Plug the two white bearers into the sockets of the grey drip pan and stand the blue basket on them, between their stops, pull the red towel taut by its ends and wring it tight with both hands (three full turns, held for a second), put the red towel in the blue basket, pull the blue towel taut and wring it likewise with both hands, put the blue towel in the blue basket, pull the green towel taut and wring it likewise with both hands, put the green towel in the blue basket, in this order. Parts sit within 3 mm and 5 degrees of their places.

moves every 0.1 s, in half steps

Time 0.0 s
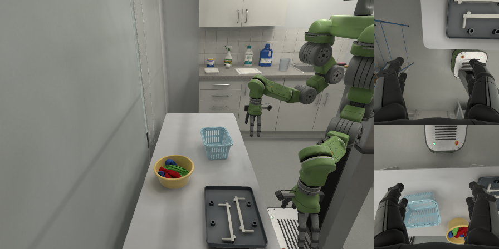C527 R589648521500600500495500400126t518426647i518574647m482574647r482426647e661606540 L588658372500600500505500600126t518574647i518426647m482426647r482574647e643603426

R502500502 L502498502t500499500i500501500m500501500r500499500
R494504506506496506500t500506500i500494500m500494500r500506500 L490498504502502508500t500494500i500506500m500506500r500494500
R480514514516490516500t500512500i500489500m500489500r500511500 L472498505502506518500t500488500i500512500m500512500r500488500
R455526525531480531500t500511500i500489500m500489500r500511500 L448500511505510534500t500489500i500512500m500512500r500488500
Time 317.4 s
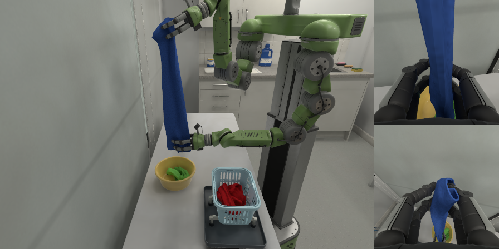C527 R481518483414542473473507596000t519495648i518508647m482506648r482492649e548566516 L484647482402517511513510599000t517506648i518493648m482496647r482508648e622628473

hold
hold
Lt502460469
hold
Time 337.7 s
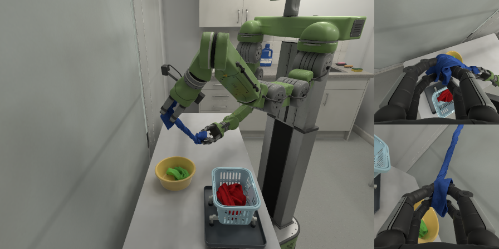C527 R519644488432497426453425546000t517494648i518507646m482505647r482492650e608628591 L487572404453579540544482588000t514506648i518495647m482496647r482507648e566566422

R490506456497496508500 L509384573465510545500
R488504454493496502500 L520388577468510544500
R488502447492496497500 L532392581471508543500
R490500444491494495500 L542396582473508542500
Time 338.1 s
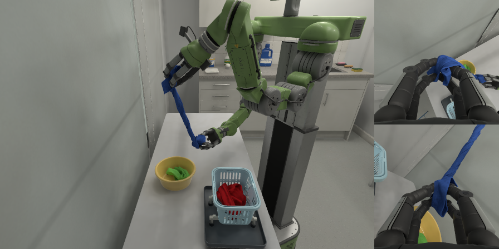C527 R516645476435490425455425548000t517494648i518507646m482505647r482492650e601633584 L489546422429566525550523583000t514506648i518496647m482496647r482507648e566571429

R489492441489494494500 L552400583474508540500t506460469
R491486440491494497500 L560406584474508540500
R492478442496496505500 L564412583476508538500
R493474447501496515500 L567416576479506537500
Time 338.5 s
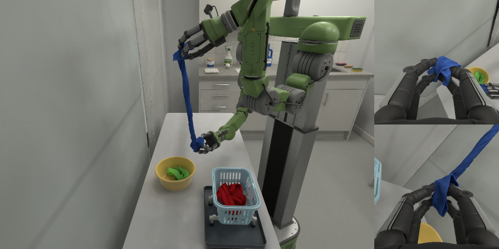C527 R513640462438484423454428552000t517494648i518507646m482505648r482492650e593636574 L500528439415549519545551573000t514506648i518496647m482495647r482507648e566573435

R494476456507498523500 L560430565483506532500e506496519
R497478465510500527500 L551444554487506525500
R500486475512500525500 L539458541492504518500
R501494484512500521500 L528470529495502513500
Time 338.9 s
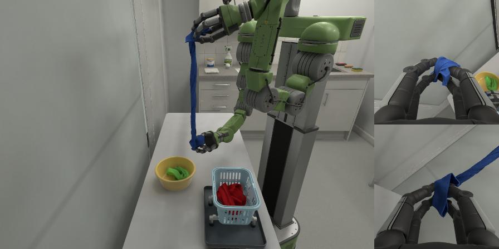C527 R511633454441476423468419549000t517494648i518507646m482506648r482492650e588637567 L509518450408536518538566565000t514506648i518496647m482495647r482507648e567572439

L516482516499502508500
R504510501
hold
hold
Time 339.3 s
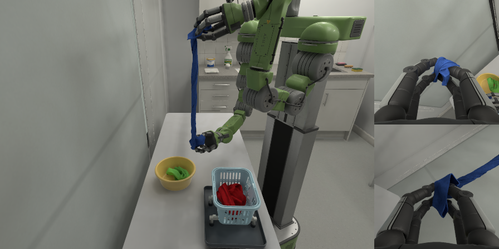C527 R511632453443474422475415546000t517494648i518507646m482506648r482493650e588637566 L511515452407532518536568563000t514506648i518496647m482496647r482507648e567572439

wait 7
Rt502536473i500455463m500451457r500551454
Rt501516488i500476484m500474481r500529478
Rt501486498i500510499m500510497r500492495
Rt501474499i500526501m500526499r500474497
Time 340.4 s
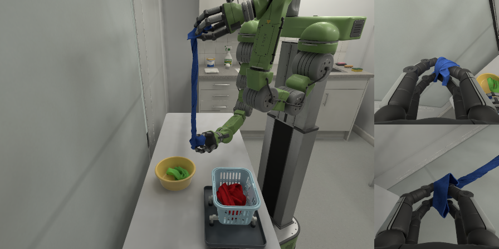C527 R511632453443474422475415546000t517491646i518506644m482508646r482493647e588637566 L511515452407532518536568564000t514506648i518496647m482495647r482507648e567572439

Rt501472499i500531502m500529500r500470498
R503498503500500500500t501482501
Rt500495500i500509500m500509500r500491500
Ri500501500m500501500
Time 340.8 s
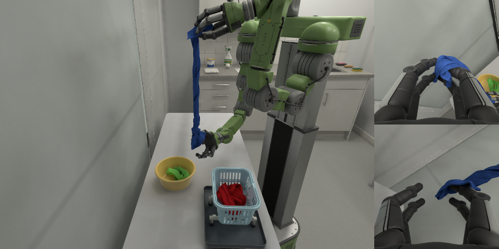C527 R512634453443476421474415545053t518465646i518534646m482535646r482466646e588637567 L512515452407531518535568564000t514506648i518496647m482496647r482507648e567571439

R502498505494498494500
R507502515483498482500t500501500m500498500
R512508527469496466500
R515514541450494449500
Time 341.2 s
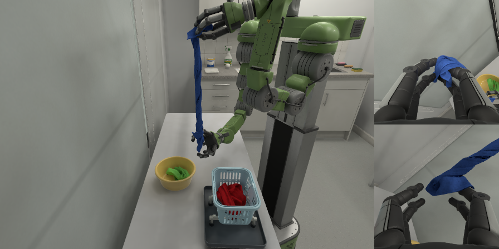C527 R513634456441474423462425554051t518467646i518534646m482534646r482466646e589637569 L511515452407531518535568564000t514506648i518496647m482496647r482507648e567572439

R512518551434494435500 L504498495497498501500
R502524556424496425500 L506498477497492501500
R487526555420500424500 L514500452496484505500
R474528552418506425500 L526504424494478506500
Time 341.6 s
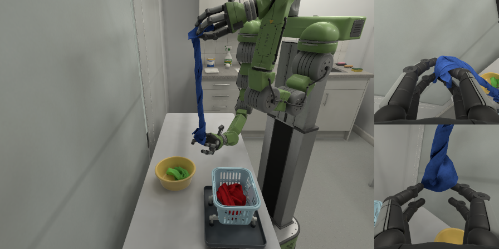C527 R512639468429471436436490576051t518467646i518534646m482533646r482466646e591636573 L513515446405530512530570565000t514506648i518496647m482495647r482507648e569572437

R462528548417512427500 L541504404491470508500
R453528543416516431500 L559502396490464511500t505460469
R445526538413518432500 L579500400489464513500
R438520532410522435500 L594500412488464511500
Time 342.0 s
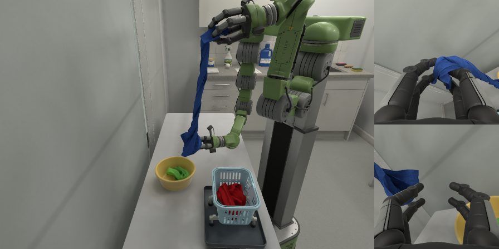C527 R502646478410481460458566563051t518467646i518534646m482533646r482466646e589637570 L524515424403523488510576565000t514506648i518496647m482496647r482507648e579577426

R437516525411528438500 L603498428489464509500
R437514518410532442500 L604500445491466508500
R436512514409536445500 L591502463492472504500
R435510511410542448500 L567504483496482499500
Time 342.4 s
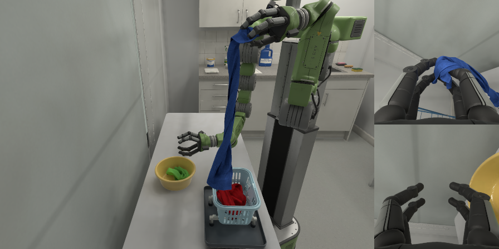C527 R488650483401504487503600508051t518467646i518534646m482533646r482466646e584637560 L545516411408516464491580559000t514506648i518496647m482496647r482507648e593580418

R449504506428536458500 L540506495
R474500502462520476500 L517504500
R493498502
hold
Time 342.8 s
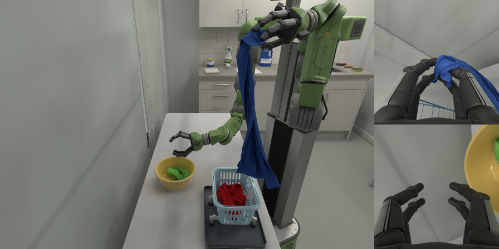C527 R481652483402521499521594473051t518467646i518534646m482533646r482466646e580636552 L550517409410517461490580558000t514506648i518496647m482496647r482507648e598580416

L502496505500498500500
hold
hold
hold
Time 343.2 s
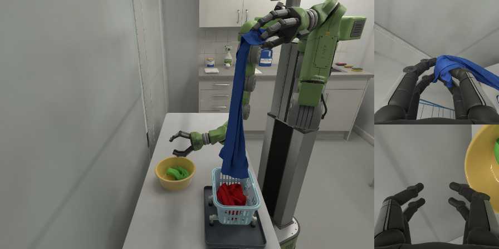C527 R481652484402521499521594473051t518467646i518534646m482533646r482466646e580636552 L550516409410517460489580558000t514506648i518496647m482496647r482507648e598580416

hold
hold
L502498505
hold
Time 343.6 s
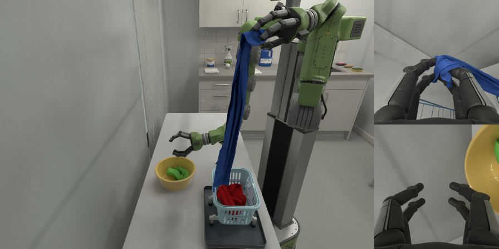C527 R481652484402521499521594474051t518467646i518534646m482533646r482466646e580636552 L550517409410517460489580559000t514506648i518496647m482496647r482507648e598580416

hold
hold
hold
hold
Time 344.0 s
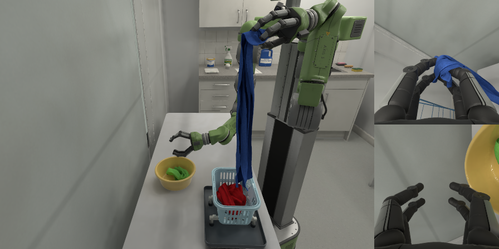C527 R481652484402521499521594474051t518467646i518534646m482533646r482466646e580636552 L550517409410517460489580559000t514506648i518496647m482496647r482507648e598580416

hold
hold
hold
hold
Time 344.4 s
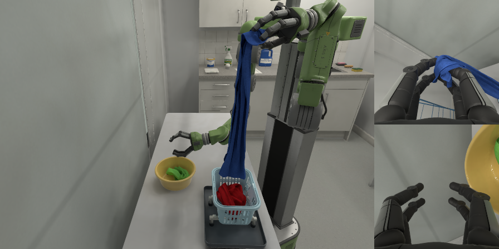C527 R481652484402521499521594474051t518467646i518534646m482533646r482466646e580636552 L550517409410517460489580559000t514506648i518496647m482496647r482507648e598580416

hold
hold
hold
hold
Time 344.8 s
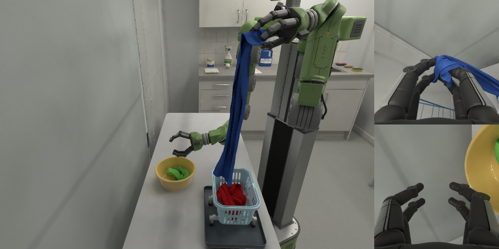C527 R481652484402521499521594474051t518467646i518534646m482533646r482466646e580636552 L550517409410517460489580559000t514506648i518496647m482496647r482507648e598580416

hold
hold
hold
hold
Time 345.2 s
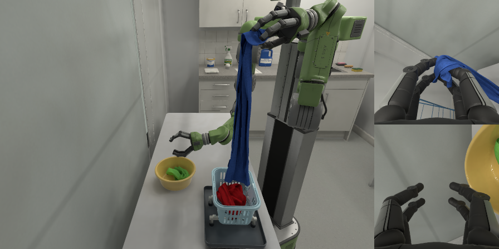C527 R481652484402521499521594474051t518467646i518534646m482533646r482466646e580636552 L550517409410517460489580559000t514506648i518496647m482496647r482507648e598580416

hold
hold
hold
hold
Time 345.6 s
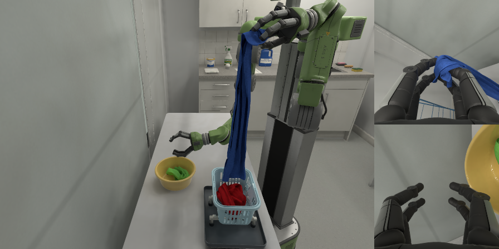C527 R481652484402521499521594474051t518467646i518534646m482533646r482466646e580636552 L550517409410517460489580559000t514506648i518496647m482496647r482507648e598580416

hold
hold
hold
hold
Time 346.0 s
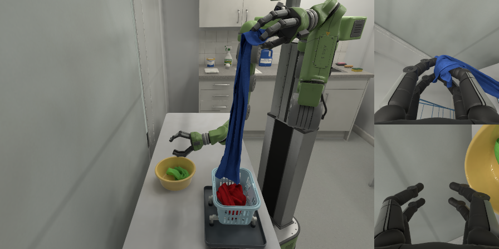C527 R481652484402521499521594474051t518467646i518534646m482533646r482466646e580636552 L550517409410517460489580559000t514506648i518496647m482496647r482507648e598580416

hold
hold
hold
hold
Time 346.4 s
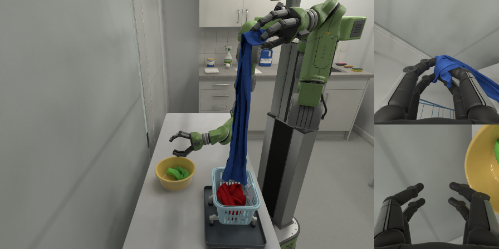C527 R481652484402521499521594474051t518467646i518534646m482533646r482466646e580636552 L550517409410517460489580559000t514506648i518496647m482496647r482507648e598580416

hold
hold
hold
hold
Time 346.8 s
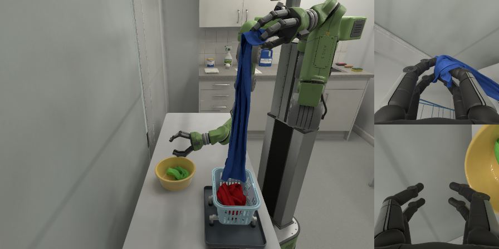C527 R481652484402521499521594474051t518467646i518534646m482533646r482466646e580636552 L550517409410517460489580559000t514506648i518496647m482496647r482507648e598580416

hold
hold
hold
hold
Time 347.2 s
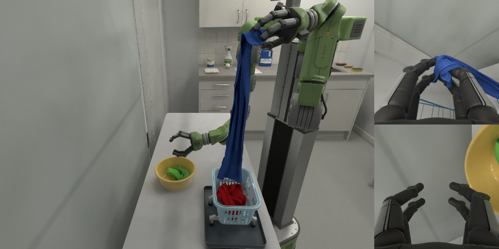C527 R481652484402521499521594474051t518467646i518534646m482533646r482466646e580636552 L550517409410517460489580559000t514506648i518496647m482496647r482507648e598580416

hold
hold
hold
hold
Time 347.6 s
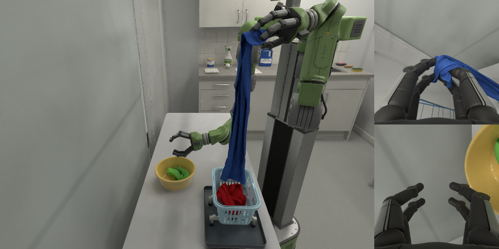C527 R481652484402521499521594474051t518467646i518534646m482533646r482466646e580636552 L550517409410517460489580559000t514506648i518496647m482496647r482507648e598580416

hold
hold
hold
hold
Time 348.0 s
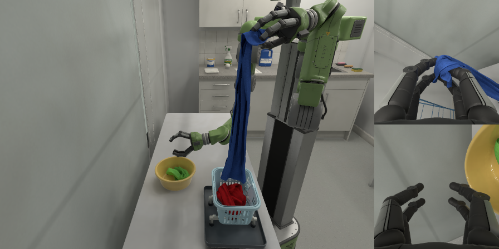C527 R481652484402521499521594474051t518467646i518534646m482533646r482466646e580636552 L550517409410517460489580559000t514506648i518496647m482496647r482507648e598580416

hold
hold
hold
hold
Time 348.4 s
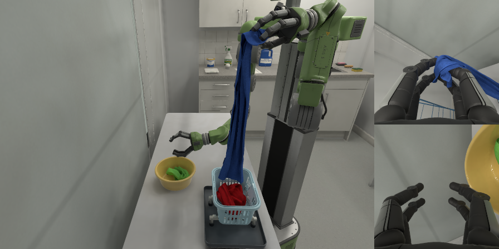C527 R481652484402521499521594474051t518467646i518534646m482533646r482466646e580636552 L550517409410517460489580559000t514506648i518496647m482496647r482507648e598580416

hold
hold
hold
hold
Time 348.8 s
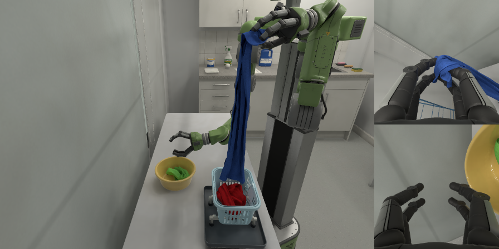C527 R481652484402521499521594474051t518467646i518534646m482533646r482466646e580636552 L550517409410517460489580559000t514506648i518496647m482496647r482507648e598580416

hold
hold
hold
hold
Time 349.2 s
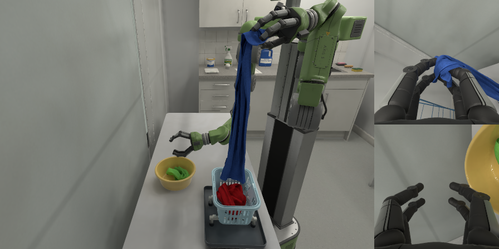C527 R481652484402521499521594474051t518467646i518534646m482533646r482466646e580636552 L550517409410517460489580559000t514506648i518496647m482496647r482507648e598580416

hold
hold
hold
hold
hold
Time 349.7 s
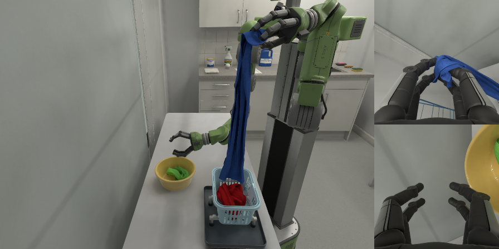C527 R481652484402521499521594474051t518467646i518534646m482533646r482466646e580636552 L550517409410517460489580559000t514506648i518496647m482496647r482507648e598580416

hold
hold
hold
R478500503465522479500 L509506503497498501500
R457500502429546461500 L518516502497494503500
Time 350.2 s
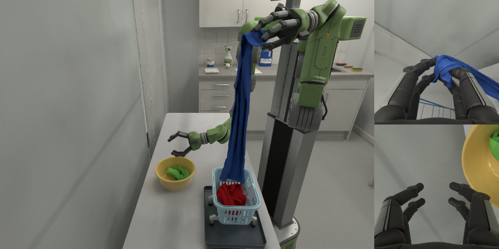C527 R480652484404526502524590464051t518467646i518534646m482533646r482466646e578635550 L551517409410516460489581558000t514506648i518496647m482496647r482507648e599580416

R451494500417558452500 L525532500496490505500
R457494502420560449500 L528552499496488505500
R465488505425564449500 L523576501500490500500
R472482507428568446500 L515594505504492493500
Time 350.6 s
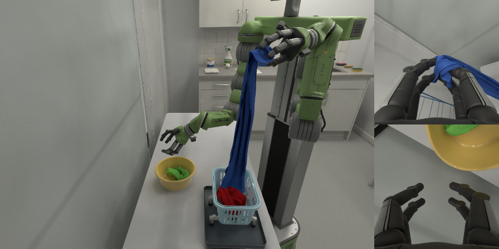C527 R471652484424563515518543412051t518467646i518534646m482533646r482466646e564629535 L556528408413513453482581555000t514506648i518496647m482496647r482507648e603594420

R482476511433570443500 L506606508507496486500
R488474515440572439500 L499612508510500478500
R494472517452570437500 L498614506514502473500
R499470516458564437500 L502616505516500472500
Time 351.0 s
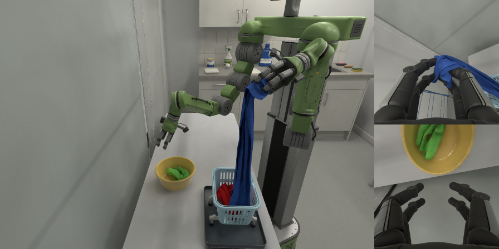C527 R469647487471595508471499404051t518467646i518534646m482533646r482466646e546616528 L556556409417531454495578562000t514506648i518496647m482496647r482507648e607611435

R502472518466554438500 L506614502519498470500
R507476517472544440500 L506614502519498469500
R509480516480530453500 L505614504520494467500
R509486511485518470500 L502614507521490465500
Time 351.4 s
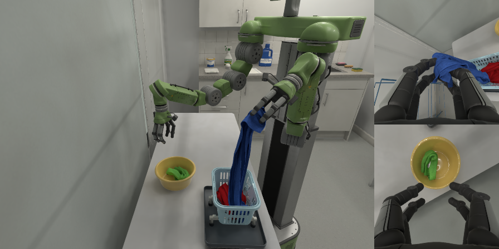C527 R470643489506600494446498416051t518467646i518534646m482533646r482466646e531602531 L557578409426552457508570571000t514506648i518496647m482496647r482507648e613620452

R506494506493508485500e487486508 L502614507521490463500e526506572
Re493498502 L502614505519490462500e525502557
R504498499e496502499 L504614501521492463500e521502539
Re499504497 L502614501522494465500e513502524
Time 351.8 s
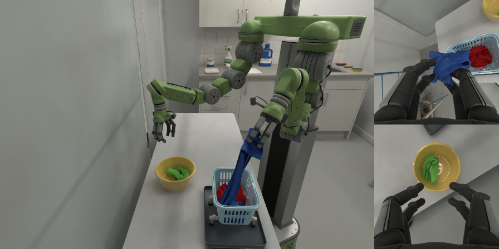C527 R471642490512599491443499418051t518467646i518534646m482533646r482466646e529601532 L558607411449578464521552583000t514506648i518496647m482496647r482507648e619621464

Re499504497 L500616500526494467500e506502513
L498616499526494469500e501504504
L497614501524492468500
L497614503522490467500
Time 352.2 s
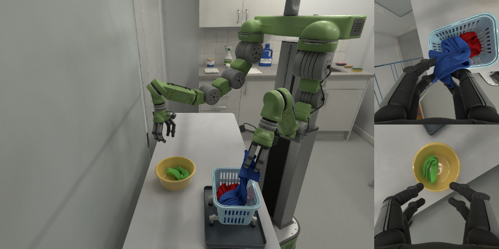C527 R471642490512599491443499418051t518467646i518534646m482533646r482466646e529601531 L558632411472593478527530592000t514506648i518496647m482496647r482507648e619622466

L499614504520484467500
L501614504517480468500
L493608508517474470500
L483598513517474474500
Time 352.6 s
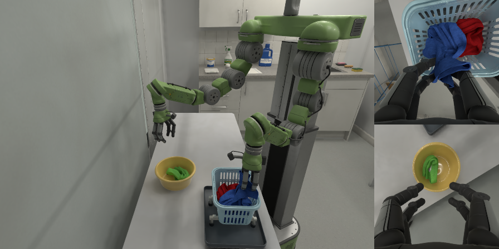C527 R471642490512599491443499418051t518467646i518534646m482533646r482466646e529601531 L558654412495599487518513597000t514506648i518496647m482496647r482507648e615625464

L470574519517480482500
L464550526514486490500
L466528524510492497500
R503498503 L475514519506498500500
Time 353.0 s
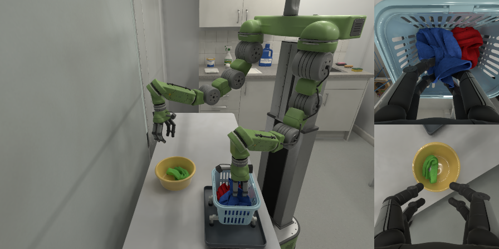C527 R471643490512599491443499418051t518467646i518534646m482533646r482466646e529601531 L550667417506600498508501600000t514506648i518496647m482496647r482507648e608626460

L488502511504500501500
hold
hold
hold
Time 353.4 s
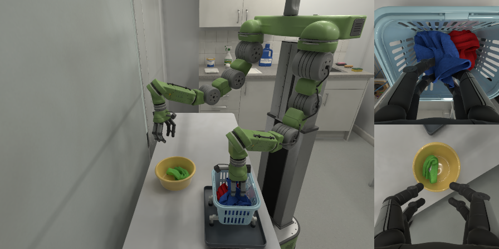C527 R471642490512599491443499418051t518467646i518534646m482533646r482466646e529601531 L549667418506600500508500600000t514506648i518496647m482495647r482508648e607626460

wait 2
Lt504461469i500549454m500549455r500448452
Lt504474481i500534473m500534474r500462471
Lt504506497i500498496m500498496r500498494
Lt503531500i500465500m500465500r500531498
Lt504538499i500458500m500459500r500538498
